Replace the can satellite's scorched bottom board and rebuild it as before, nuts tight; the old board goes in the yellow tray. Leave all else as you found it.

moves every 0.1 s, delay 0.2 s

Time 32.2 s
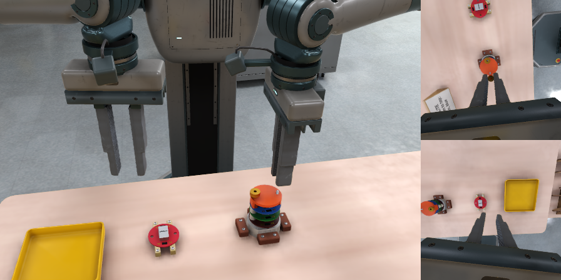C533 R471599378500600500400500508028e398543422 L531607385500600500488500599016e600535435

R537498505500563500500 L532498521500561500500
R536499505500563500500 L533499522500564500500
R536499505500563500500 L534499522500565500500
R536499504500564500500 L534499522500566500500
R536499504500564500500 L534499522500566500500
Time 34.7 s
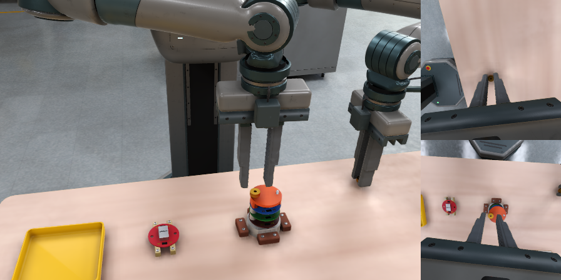C533 R520609383500600500600500508028e441537416 L578633414500600500518500402016e643559467

hold
hold
R498499501 L498498500
hold
hold
R498499501 L498498501
Le500498499
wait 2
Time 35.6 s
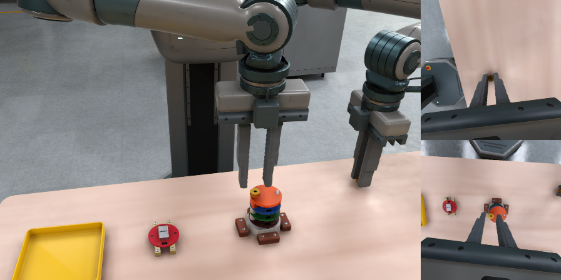C533 R520609383500600500600500508028e441537416 L578633413500600500518500402016e643559467

hold
L499500501
L499502501
L499504501
L499505501
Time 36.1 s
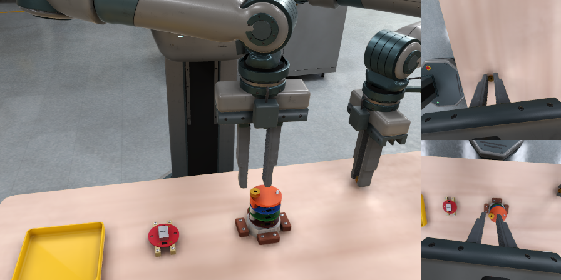C533 R520609383500600500600500508028e441536416 L577633414500600500518500402016e643558467

L499505501
L499505501
L499499501
hold
hold
